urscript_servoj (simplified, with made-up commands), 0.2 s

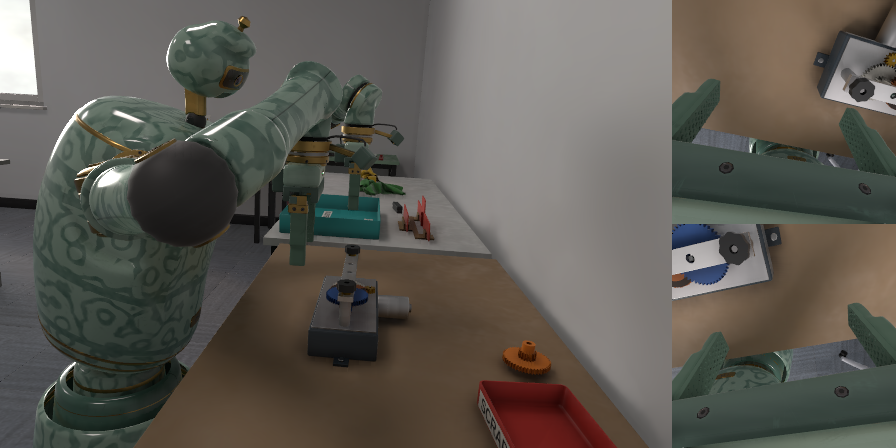R joints 126 58 -73 131 -113 135 -152, 403 -229 188, 0 0 -100, 0 -100 0, 110. L joints 138 33 -92 111 155 -115 116, 473 113 198, 0 0 -100, 0 -100 0, 110. Torso joints 130. Base. Camera 473 -901 383, -3 97 -23, 100 5 5
right: servoj([2.1933, 1.0113, -1.2742, 2.2935, -1.9779, 2.3556, -2.6476])
right: rq_move(0)
left: servoj([2.4168, 0.5787, -1.6139, 1.9369, 2.7012, -2.0029, 2.0284])
left: rq_move(0)
set_torso([0.130])
set_base([0.000, 0.000, 0.0000])

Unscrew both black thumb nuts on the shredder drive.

right: servoj([2.1937, 1.0091, -1.2736, 2.2940, -1.9778, 2.3562, -2.6452])
left: servoj([2.4166, 0.5809, -1.6136, 1.9386, 2.7009, -2.0027, 2.0280])
set_base([0.013, -0.015, 0.0249])
